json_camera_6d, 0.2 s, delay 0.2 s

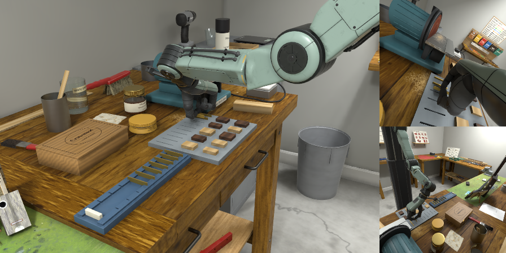R 23 -33 1125, 0 83 56, 63 -44 64, 0, tips 22 47 129, 25 63 131, 8 53 79, -13 49 71. Base. Camera 463, -2 -91 -41
{"arm": {"position": [0.023, -0.033, 1.125], "rotation": [-0.779, -0.349, 0.520, 0.627, -0.439, 0.644], "gripper": 0.000, "thumb": [0.022, 0.047, 0.129], "index": [0.025, 0.063, 0.131], "middle": [0.008, 0.053, 0.079], "ring": [-0.013, 0.049, 0.071]}, "base": [0.000, 0.000, 0.000]}

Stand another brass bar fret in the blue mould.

{"arm": {"position": [-0.004, -0.017, 1.059], "rotation": [-0.779, -0.348, 0.522, 0.627, -0.439, 0.644], "gripper": 0.000, "thumb": [0.024, 0.057, 0.123], "index": [0.027, 0.054, 0.125], "middle": [0.008, 0.054, 0.076], "ring": [-0.013, 0.050, 0.069]}, "base": [0.000, 0.000, 0.000]}
